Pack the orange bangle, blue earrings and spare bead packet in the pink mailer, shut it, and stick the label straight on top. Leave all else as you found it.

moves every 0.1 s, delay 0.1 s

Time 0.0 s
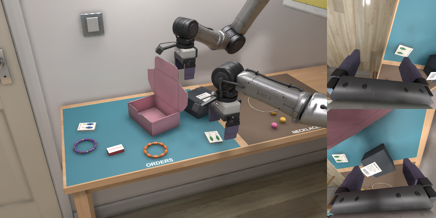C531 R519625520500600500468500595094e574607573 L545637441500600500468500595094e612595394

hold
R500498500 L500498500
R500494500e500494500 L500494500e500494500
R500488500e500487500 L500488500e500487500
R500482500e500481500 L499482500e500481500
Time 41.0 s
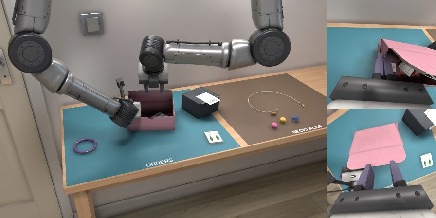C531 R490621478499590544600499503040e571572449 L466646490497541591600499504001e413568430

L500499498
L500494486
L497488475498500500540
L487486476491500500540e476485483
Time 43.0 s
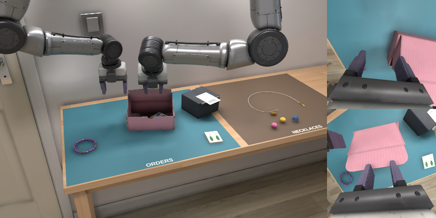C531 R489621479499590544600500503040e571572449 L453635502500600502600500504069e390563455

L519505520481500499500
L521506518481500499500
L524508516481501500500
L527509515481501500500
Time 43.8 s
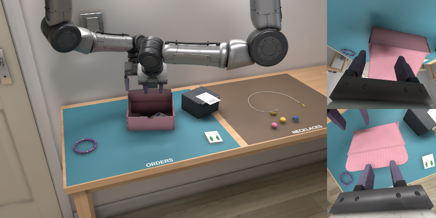C531 R489622479499590544600500503040e571572449 L475642514502585447600500503069e423571484

L532514498484500500500
L522515492489500500500
L510515489495500500500
L502510492498500500500
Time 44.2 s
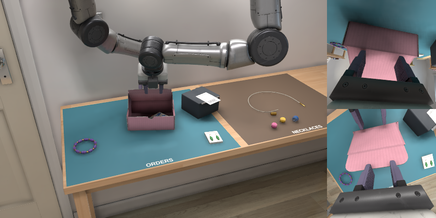C531 R490622479499590544600500503040e571572449 L485648512502575433600500503069e439570491

L500503498
hold
hold
R500503498504500500500 L499501500
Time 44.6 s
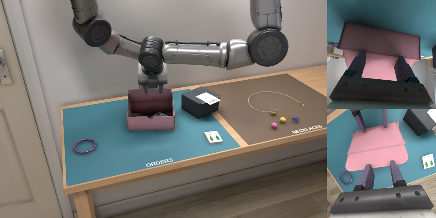C531 R490622479499590544600500503040e571572449 L485649511502574433600500503069e440570491

R500505497508500500500
R500507496512500500500 L500502500
R500509496515500500500 L500502501
R500510496516500501500
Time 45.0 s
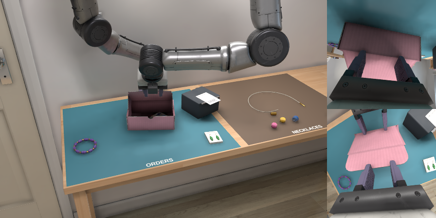C531 R490624477499581558600500503040e570572447 L485650511502574433600500503069e440570491

R500510497515500501500e496501501
R500513499513500500500
R500518501511500500500
R499521504509500500500 L500501498
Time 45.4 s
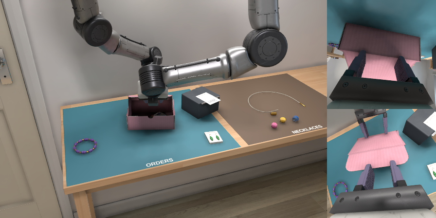C531 R490630475498568574600500503040e568572447 L485650512502574433600500503069e440570491

R499522508507500500500
R499522510504500500500 L500502497500500500500
R499521512502500500500 L500502498501500500500
R499521514499500500500 L500503497504500500500
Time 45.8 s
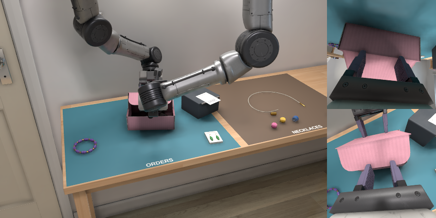C531 R489639478498562579600500503040e563573449 L485650512502574433600500503069e440570491

R499520513496500500500 L500504497508500500500
R500518507493500500500 L500504497512500500500
R500517502492500499500 L499505496515500500500
R500516499494500499500 L499505497517500500500
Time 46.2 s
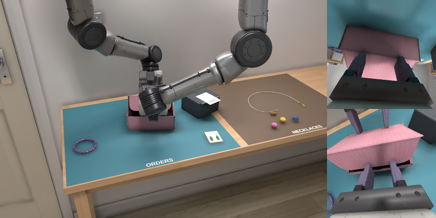C531 R489647482498567574600500503040e561574451 L485650511501582443600500503069e436571488

R500514497496500500500e495502505 L499505497516500500500e481504485
R500510497 L500504498514500500500
R500504497499500500500 L500504498511500500500
R501494489 L500504498509500500500
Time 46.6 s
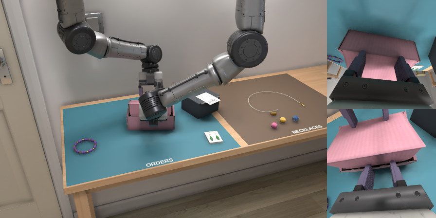C531 R489652480498571571600500503040e558575452 L485650511501593464600500503069e428573480

R503486482500499499484 L500504498509500500500
R510485484503494495500 L500504498510500500500
R517488493506490491500 L500504498511500500500
R523493501507488489500 L500504499513500500500
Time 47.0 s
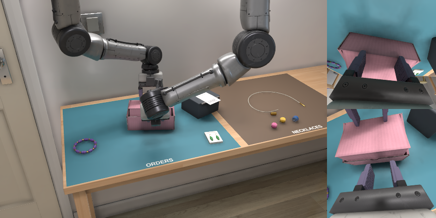C531 R492647475497569573599495509040e562574449 L485651511501597476600500503069e426573477

R523497505507487489500 L500505499513500500500
R523499508508486488500 L500505499512500500500
R523499509508486488500 L500504499512500500500
R522499509508487488500 L500504499511500500500
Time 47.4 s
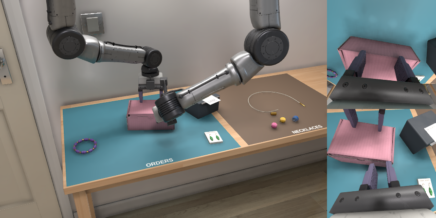C531 R503645478493560580592473529024e574573453 L485651511500600497600500503069e422574471

R522499508507487488500e519497514 L500504499508500500500
R522500508507487488500 L500504499504500500500
R523500509508487488500 L500502500501500500460
R522500508508486489500 L499495500497500500460
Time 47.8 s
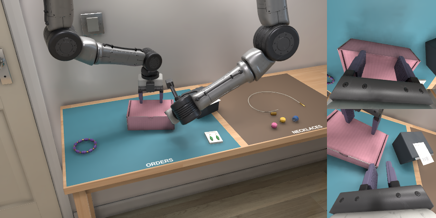C531 R513645481486552584578453542024e582571458 L485652511500600504600500503069e421574469

R522500508507486489500 L499488501493500500460
R521500509507487488500 L500487504489500500500
R521500509508487488500 L500490504485500500460
R522501508508487488500 L500491504483500500467e506498520
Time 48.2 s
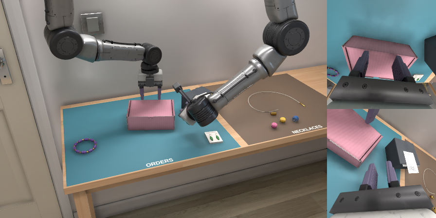C531 R522645485477545586559436549024e590569463 L485647512500599488600500503048e422573473

R522501508507487488500 L500492504482500500500
R521501509507487489500 L500492504482500499500
R521501508508486489500 L501492504483500499500
R521501508508486488500e514492515 L500492504483500500500
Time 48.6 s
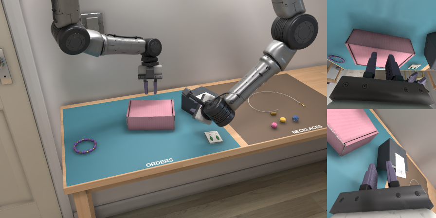C531 R532645489467540585535421551024e598566469 L485643513501593462600500502024e426572482

R522501508507487488500 L500492505483500500500
R521501509507487489500 L500493504486500500500
R521502508507487489500 L500495502490500500500
R521502508508487488500 L500497500495500500500
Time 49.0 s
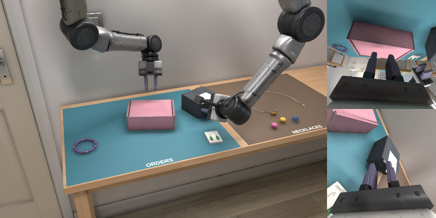C531 R540646492458538583514413547024e602563473 L485640515501583445600500502024e430571487

R521501508508486488500
R521501507507486488500
R521502508507487489500
R518502507506489491500
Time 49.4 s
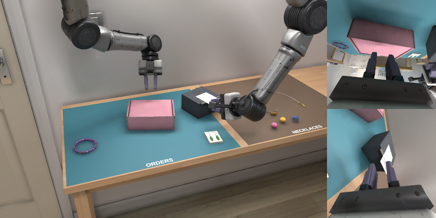C531 R550646496447537576486407535024e609558479 L485640515501582443600500503024e431571488

R514501505504492493500
R507500502502496496500
hold
hold
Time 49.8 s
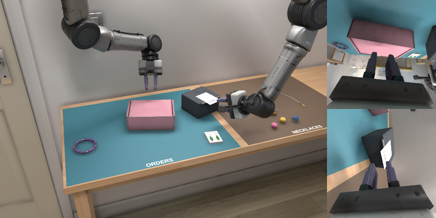C531 R554647497444538574477407530024e611556481 L485640515501582443600500503024e431571488

hold
R495503507
R490505513
R488505516
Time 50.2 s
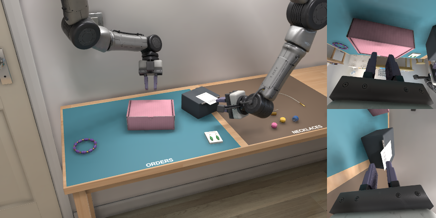C531 R552648500444537574477407530024e610557482 L485640515501582443600500503024e431571488

R490504514500499500494
R491503513
R492501511500500500476
R494499506
